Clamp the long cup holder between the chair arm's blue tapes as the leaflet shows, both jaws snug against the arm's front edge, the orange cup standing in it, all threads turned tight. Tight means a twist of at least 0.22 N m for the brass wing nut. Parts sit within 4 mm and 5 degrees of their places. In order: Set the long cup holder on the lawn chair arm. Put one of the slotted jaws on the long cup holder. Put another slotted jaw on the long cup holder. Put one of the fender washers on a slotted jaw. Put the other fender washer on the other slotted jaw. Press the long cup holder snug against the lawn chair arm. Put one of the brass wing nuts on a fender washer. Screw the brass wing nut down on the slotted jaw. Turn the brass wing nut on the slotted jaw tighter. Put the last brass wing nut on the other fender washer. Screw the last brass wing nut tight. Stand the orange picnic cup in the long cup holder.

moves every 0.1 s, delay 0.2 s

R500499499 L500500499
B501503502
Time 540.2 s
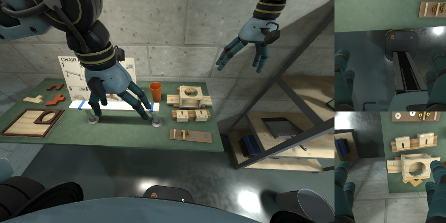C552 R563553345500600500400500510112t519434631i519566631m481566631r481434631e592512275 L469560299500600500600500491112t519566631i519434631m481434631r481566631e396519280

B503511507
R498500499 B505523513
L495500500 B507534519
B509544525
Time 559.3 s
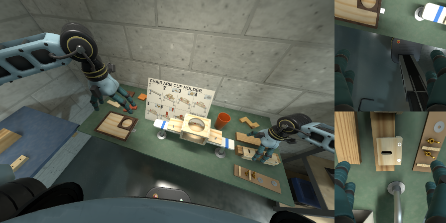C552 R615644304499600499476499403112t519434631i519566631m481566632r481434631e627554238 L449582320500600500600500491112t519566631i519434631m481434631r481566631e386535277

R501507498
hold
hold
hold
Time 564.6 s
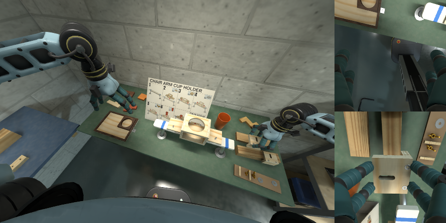C552 R610630310500600500476500403050t519470631i519536631m481534631r481468631e627553238 L449581320500600500600500491112t519566631i519434631m481434631r481566631e386534277

R443468508e493488529
R442469508499501501500e490485535
R442470508e487484538
R441471508e485485538
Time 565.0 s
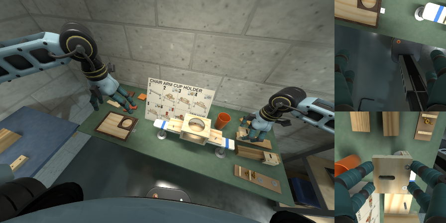C552 R591618313501600501475501403050t519470631i519536631m481534631r481468631e626550246 L449581320500600500600500491112t519566631i519434631m481434631r481566631e386534277

R442472508500501501500e481484539
R442472508
R442472508500501501500
R441472507
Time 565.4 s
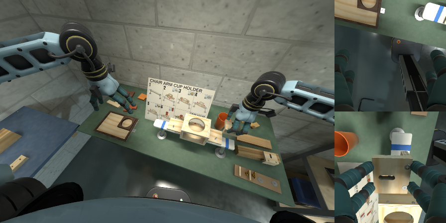C552 R571607317500600500474500404050t519470631i519536631m481534631r481468631e621544259 L449581320500600500600500491112t519566631i519434631m481434631r481566631e386534277

R441472508500501501500
R441472508
R441474508500501501500
R440478508500501501500
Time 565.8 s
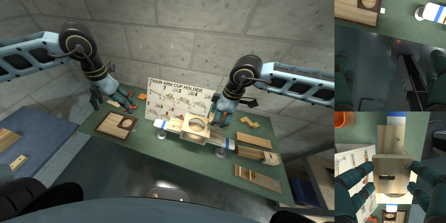C552 R550597320500600500473500404050t519470631i519536631m481534631r481468631e611538273 L449581320500600500600500491112t519566631i519434631m481434631r481566631e386534277

R438487508
R438498508500501501500
R443516508e452501526
R451532507501501501500
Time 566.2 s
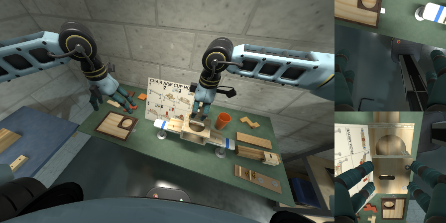C552 R529589323500600499472500404050t519470631i519536631m481534631r481468631e595533285 L449581320500600500600500491112t519566631i519434631m481434631r481566631e386534277

R465544505
R478550502501501501500
R489552500
R495553499
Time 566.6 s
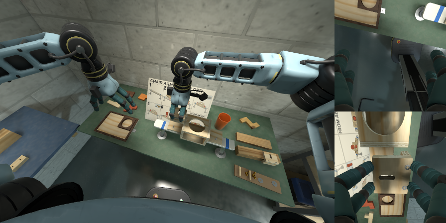C552 R511599326501600499470499404050t519470631i519536631m481534631r481468631e580536293 L449582320500600500600500491112t519566631i519434631m481434631r481566631e387534277

R499548499
R501541499
R502526499
hold
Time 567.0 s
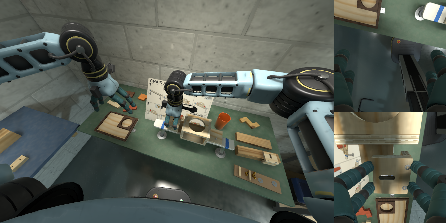C552 R507617326500600499470499405050t519470631i519536631m481534631r481468631e575545296 L449582320500600500600500491112t519566631i519434631m481434631r481566631e386534277

hold
hold
hold
hold
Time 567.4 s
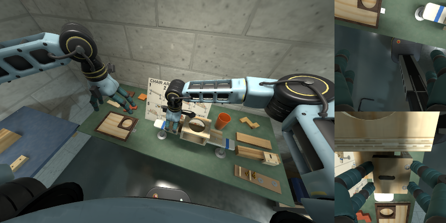C552 R507624326500600499470499405050t519470631i519536631m481534631r481468631e575548296 L449582320500600500600500491112t519566631i519434631m481434631r481566631e386534276

hold
R502500499
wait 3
R502504500500498500500
R502509501500497500500
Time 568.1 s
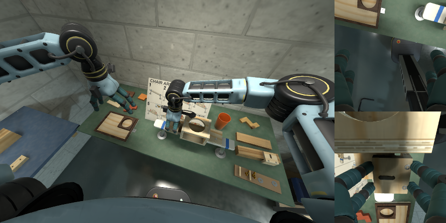C552 R507624326500600500470500405050t519470631i519536631m481534631r481468631e575548296 L449582320500600500600500491112t519566631i519434631m481434631r481566631e386534277

R502512501500497500500
R501512500
R501513499
R501512499
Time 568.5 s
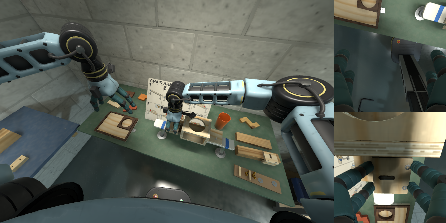C552 R508626327500600499473499404050t519470631i519536631m481534631r481468631e575549296 L449582320500600500600500491112t519566631i519434631m481434631r481566631e386534277

R501509500
R502505502
R502502503
R503500503
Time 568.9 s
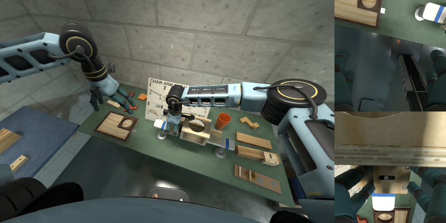C552 R508631327500600499473499404050t519470631i519536631m481534631r481468631e574552296 L449582320500600500600500491112t519566631i519434631m481434631r481566631e386534277

R502500502
hold
hold
hold
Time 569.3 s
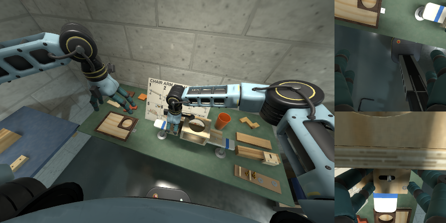C552 R508631328500600499473499404050t519470630i519536631m481534631r481468631e574552297 L449582320500600500600500491112t519566631i519434631m481434631r481566631e386534277

Rt500510498i500481496m500481496r500517496
Rt500503499i500494499m500493499r500506499
Rt500499500i500501500m500501500r500499500
Rt500497500i500503500m500503500r500497500
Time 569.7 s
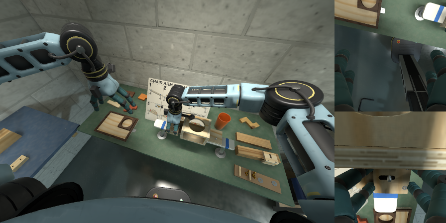C552 R508632328500600499473499404051t519470630i519536631m481535631r481468631e574552297 L449582320500600500600500491112t519566631i519434631m481434631r481566631e386534277

Rt500495500i500504500m500504500r500495500
Rt500485500i500512500m500512500r500486500
Ri500513500m500513500r500488500
Rt500491501i500508500m500508500
Ri500499500m500501500
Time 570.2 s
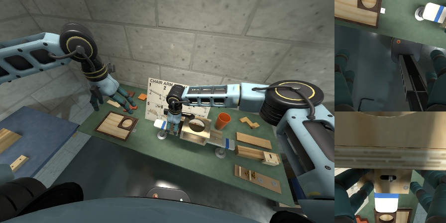C552 R508632329500600499473499404062t519464631i519542631m481540631r481463631e574552296 L449582320500600500600500491112t519566631i519434631m481434631r481566631e386534277

Rm500497500
hold
hold
R501484499t500494500i500504500m500505500r500494500
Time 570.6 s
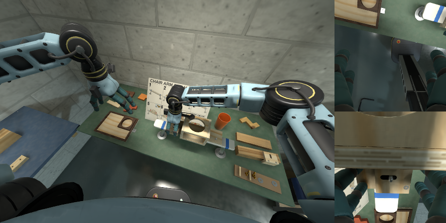C552 R508632329500600500473500404077t519455631i519548631m481547631r481455631e574552296 L449582320500600500600500491112t519566631i519434631m481434631r481566631e386534277

R502468499
R503451498r500495500
R506443497
R512439496
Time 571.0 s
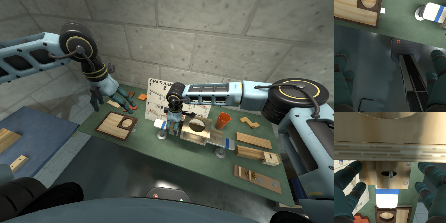C552 R508627329500600500473500404082t519451632i519549631m481549631r481451631e575550296 L449582320500600500600500491112t519566631i519434631m481434631r481566631e386534276

R521439494500499500500
R534448491
R547461488
R557480485e546491474
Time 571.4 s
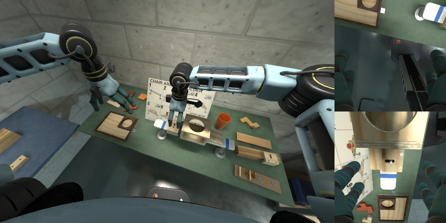C552 R512606328500600500473500404086t519449632i519550631m481551631r481449631e580540294 L449582320500600500600500491112t519566631i519434631m481434631r481566631e386534277

R563497484e548498470
R564511483499499499500
R562520484
R561525484
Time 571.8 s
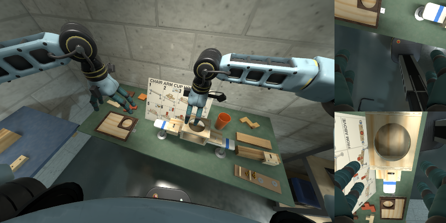C552 R530597324499600501474501404086t519449632i519550631m481551631r481449631e597536285 L449581320500600500600500491112t519566631i519434631m481434631r481566631e386534277

R560528484
R559529484
R559530484499499499500
R559529484
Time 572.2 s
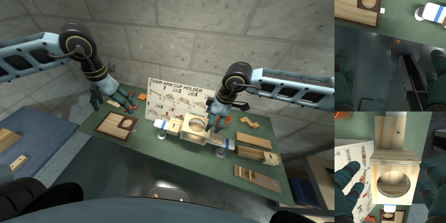C552 R552604319499600501475500403086t519449632i519550631m481551631r481449631e612541272 L449581320500600500600500491112t519566631i519434631m481434631r481566631e386534277

R559529485
R558529485
R558529485
R558529485
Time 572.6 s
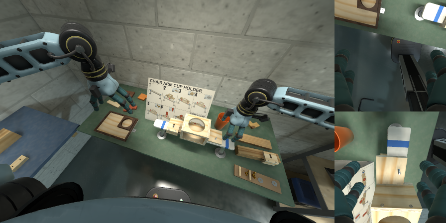C552 R573615314499600500475500403086t519449632i519550631m481551631r481449631e622547257 L449581320500600500600500491112t519566631i519434631m481434631r481566631e386534277

R559529484500499499500
R559528485
R559528485
R558528485
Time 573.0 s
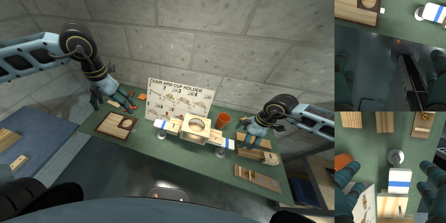C552 R593626309499600500476499403086t519449632i519550631m481551631r481449631e627552243 L449581320500600500600500491112t519566631i519434631m481434631r481566631e386534277

R558528485
R558528485
R558528485
R558528485501499499500
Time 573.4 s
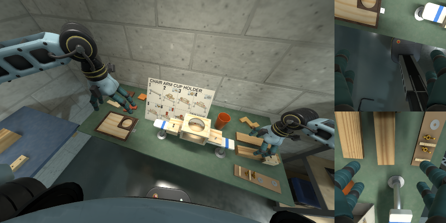C552 R615636304499600499477499403086t519449632i519550631m481551631r481449631e628554234 L449581320500600500600500491112t519566631i519434631m481434631r481566631e386534277

R556528486
R546526489
R533522492
R518514495e500500509
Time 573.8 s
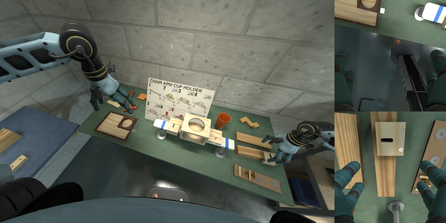C552 R635647299499600499477499403086t519449632i519550631m481551631r481449631e628555232 L449581320500600500600500491112t519566631i519434631m481434631r481566631e386534277

R507506498
hold
hold
hold
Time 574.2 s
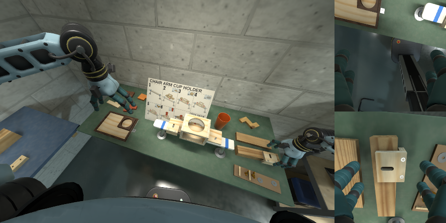C552 R644653297499600500477500403086t519449632i519550631m481551631r481449631e627556235 L449582320500600500600500491112t519566631i519434631m481434631r481566631e385534277

hold
hold
R498499499
R497499499
R497499499
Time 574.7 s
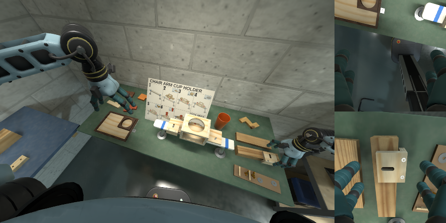C552 R644653297500600500477500403086t519449632i519550631m481551631r481449631e627556235 L449582320500600500600500491112t519566631i519434631m481434631r481566631e386534277

hold
hold
hold
R499503499t500504500i500496500m500496500r500505500
R499506498
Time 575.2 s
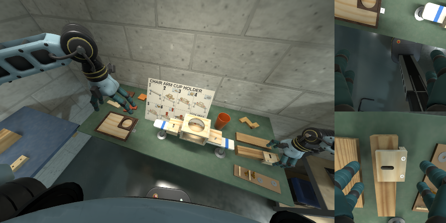C552 R644653297500600500477500403086t519449632i519550631m481551631r481449631e627556235 L449582320500600500600500491112t519566631i519434631m481434631r481566631e386534277

R499508498500501500500i500496500m500496500r500505500
R499508498t500504500i500496500m500496500r500505500
R499508498i500495500m500496500r500505500
R499508498t500504500m500496500r500505500
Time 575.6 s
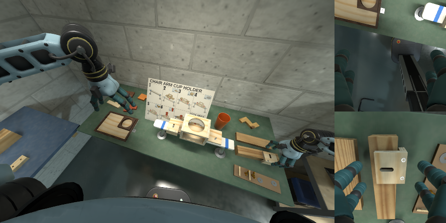C552 R644656297500600500477500403078t519452632i519547631m481548631r481453631e627557236 L449582320500600500600500491112t519566631i519434631m481434631r481566631e386534277

R498508498t500504500i500495500m500496500r500505500
R499508499t500504500i500495500m500496500r500505500
R499508500t500504500i500495500m500496500r500505500
R500508499t500504500i500495500m500496500r500505500
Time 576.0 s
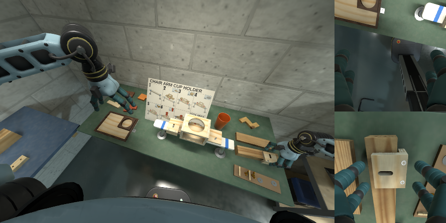C552 R644659297500600500477500403069t519457632i519542631m481543631r481459631e627558238 L449582320500600500600500491112t519566631i519434631m481434631r481566631e386534277

R499505499t500504500i500495500m500496500r500505500
R499502499t500504500i500495500m500495500r500505500
Rt500505500i500495500m500495500r500505500
Rt500505500i500495500m500495500r500505500
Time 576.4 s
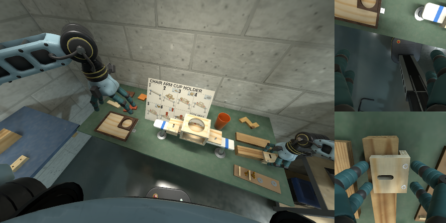C552 R644662297500600500477500403059t519462632i519537631m481539631r481464631e627558239 L449582320500600500600500491112t519566631i519434631m481434631r481566631e386534277

Rt500505500i500495500m500495500r500505500
Rt500502499i500496499
Rt500508498i500487498m500487498r500513498
Rt500514497i500478495m500478495r500521495
Rt500516497i500475494m500475494r500524494
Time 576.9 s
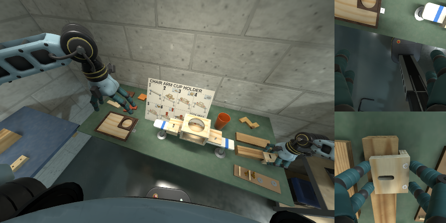C552 R644662297500600500477500403053t519465632i519534631m481536631r481467631e627559240 L449582320500600500600500491112t519566631i519434631m481434631r481566631e386534277

R499498499r500524493
R499490499
R499482500
R497474500
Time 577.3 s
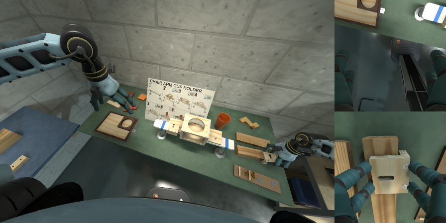C552 R644661297500600500477500403050t519467631i519533631m481534631r481468631e627558239 L449582320500600500600500491112t519566631i519434631m481434631r481566631e386534277

R494470500
R483463501
R472458503
R460456505500501500500
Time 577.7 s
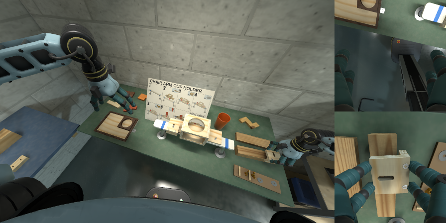C552 R642652297500600500477500403050t519467631i519533631m481534631r481469631e627557235 L449582320500600500600500491112t519566631i519434631m481434631r481566631e386534277

R451458507
R445462508499502501500
R442466508499502501500
R440470509
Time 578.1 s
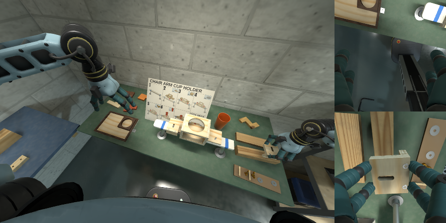C552 R629637299501600501475501403050t519467631i519533631m481534631r481469631e628555228 L449582320500600500600500491112t519566631i519434631m481434631r481566631e386534277

R439472508499501501500
R439473508499502501500
R438474508
R437476508500502501500
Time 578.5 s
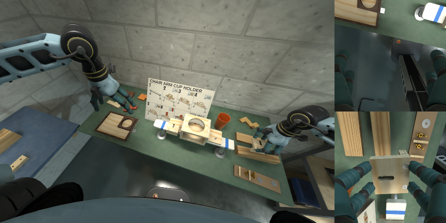C552 R608627302501600500473500404050t519467631i519533631m481534631r481469631e628554230 L449582320500600500600500491112t519566631i519434631m481434631r481566631e386534277

R436477508e495492539 Le500501500
R435480509500501501500
R436484509499501501500
R436495508499502501500
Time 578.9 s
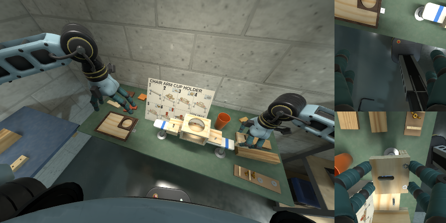C552 R586618306501600500471501404050t519467631i519533631m481534631r481469631e627552240 L449582320500600500600500491112t519566631i519434631m481434631r481566631e386534277

R440507508
R456520505
R475527502e487505525
R490522499
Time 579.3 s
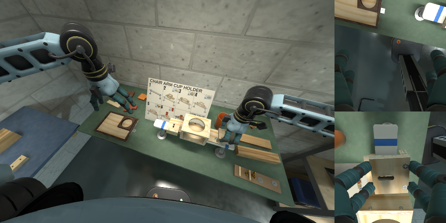C552 R565617309501600500469500405050t519467631i519533631m481534631r481469631e622549257 L449582320500600500600500491112t519566631i519434631m481434631r481566631e386534277

hold
hold
hold
hold
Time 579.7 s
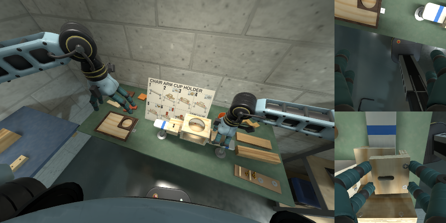C552 R560623309500600500469500405050t519467631i519533631m481534631r481469631e619551263 L449581320500600500600500491112t519566631i519434631m481434631r481566631e386534277

hold
hold
hold
R501500499
hold
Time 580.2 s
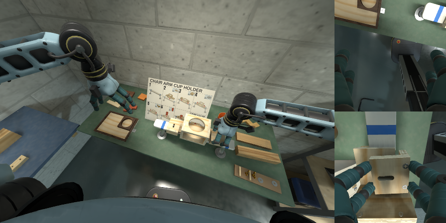C552 R560623309500600500469500405050t519467631i519533631m481534631r481469631e619551263 L449581320500600500600500491112t519566631i519434631m481434631r481566631e386534277

hold
hold
R500504499500503500500
R500509498500505500500
R501513498
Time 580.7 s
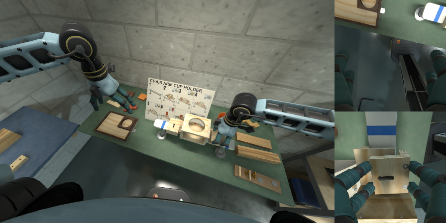C552 R561624309500600500469500405050t519467631i519533631m481534631r481469631e619551263 L449581320500600500600500491112t519566631i519434631m481434631r481566631e386534277

R501513499
R500513499
R500512499
R500509501
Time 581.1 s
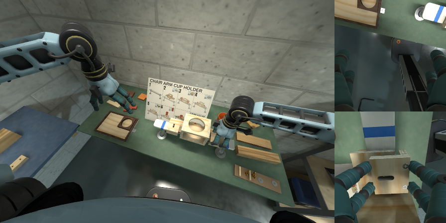C552 R561628309500600499465499406050t519467631i519533631m481534631r481469631e619552264 L449581320500600500600500491112t519566631i519434631m481434631r481566631e386534277

R501505502
R501502503
R501501503
R501500502
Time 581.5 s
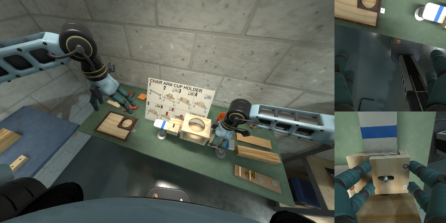C552 R561631310500600499465499406050t519467631i519533631m481534631r481469631e618553265 L449581320500600500600500491112t519566631i519434631m481434631r481566631e386534277

hold
hold
hold
Rt500514498i500477495m500477495r500522494
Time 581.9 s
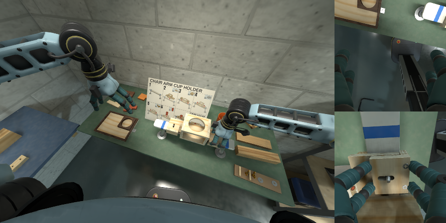C552 R561632311500600499465499406050t519467631i519533631m481534631r481469631e618554265 L449581320500600500600500491112t519566631i519434631m481434631r481566631e386534277

Rt500507500i500483498m500483498r500515498
Rt500494503i500501503m500501503r500497503
Rt500476502i500517503m500516503r500479503
Rt500470500i500530500m500529500r500471501
Ri500528498m500527498r500469498
Rt500487498i500520497m500519497
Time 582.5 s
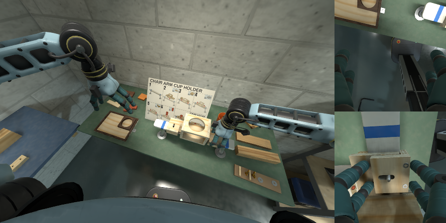C552 R561631311500600500465500406069t519455634i519541634m481542634r481461634e618554265 L449581320500600500600500491112t519566631i519434631m481434631r481566631e386534277

Rt500494498r500485496
Rt500497499
R500497498t500504499i500496499m500496499r500504499
R503487497t500512500i500489499m500489499r500513500
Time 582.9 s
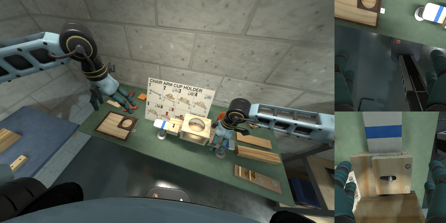C552 R561632311500600500465499406112t519435631i519565632m481565632r481434631e618554265 L449581320500600500600500491112t519566631i519434631m481434631r481566631e386534277

R508477494500501500500t500512500
R519476487500503499500t500512500i500490500m500489500r500512500
R530483480499506498500t500511500i500489500m500488500r500512500
R537492475499508498500t500512494i500488498m500488496r500512497
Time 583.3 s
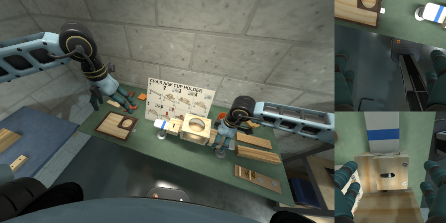C552 R563627310500600500465500406093t519446631i519556631m481555631r481444631e619552263 L449581320500600500600500491112t519566631i519434631m481434631r481566631e386534277

R540498473498509498500t500512488i500489494m500488492r500512492
R541502473498510498500t500517482i500488487m500485485r500514486
R541505474498511497500t500514485i500484482m500485483r500516483
R540506474498512497500t500510489i500486485m500487486r500513486
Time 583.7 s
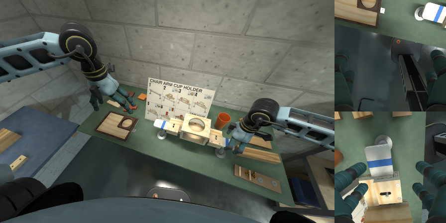C552 R576624302502600499456500410065t519461624i519543628m481542627r481458627e625552250 L449581320500600500600500491112t519566631i519434631m481434631r481566631e386534277

R539507474498512496500t500508494i500489489m500491490r500510490
R539507473498513496500t500502497i500491493m500491494r500509494
R539508473497513496500t500503499i500493496m500498498
R539509474497514497500t500503500i500498498m500497499r500502499
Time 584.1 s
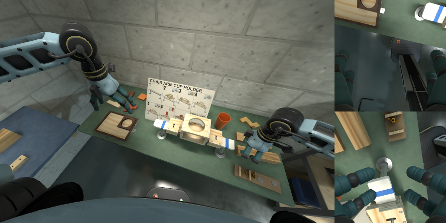C552 R590626293505600496443500418035t519475610i519527612m481526611r481473611e628554234 L449581320500600500600500491112t519566631i519434631m481434631r481566631e386534277

R539511474497514497500t500501500i500499499r500501499
R538513475497514497500t500502499i500496498m500495498r500504498e495503471
R537516475497514496500t500501500i500499500m500499500r500501500
R534520475497513497500t500504498i500495498m500495498r500505498
